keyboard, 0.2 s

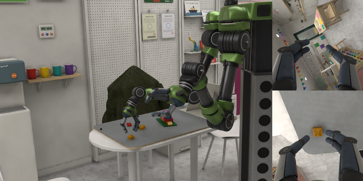R -62 619 1820, 1 100 0, 87 -1 50, 42, tips 0 -30 145, 12 29 146, -12 29 146. L 48 310 1178, -92 29 -26, 38 84 -39, 43, tips 0 30 145, 12 -29 146, -12 -29 146. Base. Camera 1422, -1 20 98, 100 4 0

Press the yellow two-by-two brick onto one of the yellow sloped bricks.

-
